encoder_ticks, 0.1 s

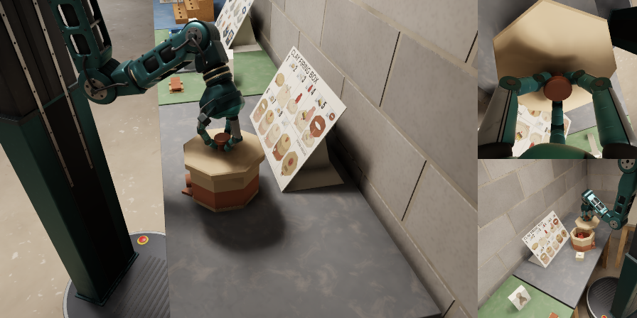R joints -13 -1 124 -26 -93 -144, 393 25 223, -3 2 -100, -85 52 4, 19, tips 0 -19 151, 16 9 152, -14 8 151. Torso joints 835. Base. Camera 668 -616 725, -27 74 -62, 94 34 -1
1904,2031,3454,1757,993,411,19,0,-19,151,16,9,152,-14,8,151,835,0,0,2048

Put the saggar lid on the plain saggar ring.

1787,2022,3470,1717,938,489,26,0,10,133,-23,-11,118,23,-13,117,835,0,0,2048
